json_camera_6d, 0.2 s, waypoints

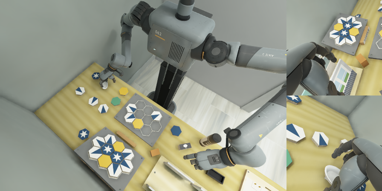R -259 -91 994, -3 46 89, -94 30 -19, 52, tips 16 0 124, 28 93 125, 6 44 75, -13 40 67. L 241 286 624, -8 45 89, 97 -17 18, 53, tips 17 0 124, 28 -94 125, 6 -44 75, -13 -40 67. Base. Camera 1845, 3 -46 -89
{"right": {"position": [-0.259, -0.091, 0.994], "rotation": [0.350, 0.836, -0.422, -0.936, 0.298, -0.186], "gripper": 0.052, "thumb": [0.016, 0.000, 0.124], "index": [0.028, 0.093, 0.125], "middle": [0.006, 0.044, 0.075], "ring": [-0.013, 0.040, 0.067]}, "left": {"position": [0.241, 0.286, 0.624], "rotation": [-0.228, -0.876, 0.425, 0.970, -0.166, 0.177], "gripper": 0.053, "thumb": [0.017, 0.000, 0.124], "index": [0.028, -0.094, 0.125], "middle": [0.006, -0.044, 0.075], "ring": [-0.013, -0.040, 0.067]}, "base": [0.000, 0.000, 0.000]}

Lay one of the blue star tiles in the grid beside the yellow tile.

{"right": {"position": [-0.297, -0.126, 1.007], "rotation": [0.369, 0.830, -0.419, -0.929, 0.315, -0.194], "gripper": 0.052, "thumb": [0.017, -0.001, 0.124], "index": [0.028, 0.092, 0.125], "middle": [0.006, 0.044, 0.074], "ring": [-0.013, 0.040, 0.067]}, "left": {"position": [0.241, 0.286, 0.624], "rotation": [-0.228, -0.876, 0.425, 0.970, -0.167, 0.176], "gripper": 0.052, "thumb": [0.017, 0.000, 0.124], "index": [0.027, -0.094, 0.124], "middle": [0.006, -0.044, 0.074], "ring": [-0.013, -0.040, 0.066]}, "base": [0.000, 0.000, 0.000]}
